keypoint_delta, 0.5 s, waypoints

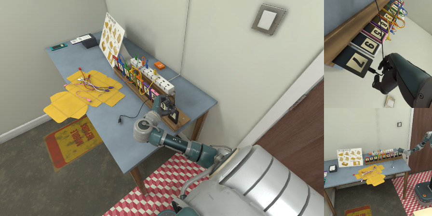R 58 526 459, 90 16 41, -42 2 91, 7, tips 18 31 107, 18 64 108, 6 43 74, -10 40 66, -22 39 59. Base. Head -39 50. Camera 1508, 0 77 64, 100 0 0

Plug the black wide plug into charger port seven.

R477339489445621483449620475t500499500i500500499m500500500r500500500l500500500 B500500500
